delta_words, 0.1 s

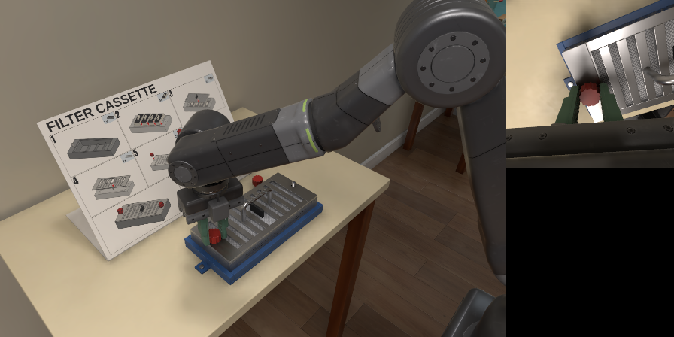R -76 576 548, 0 100 0, 87 0 49, 26. Base. Camera 1496, 0 60 80, 100 0 0

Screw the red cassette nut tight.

R down 1 cw 29 close 11 B500500500
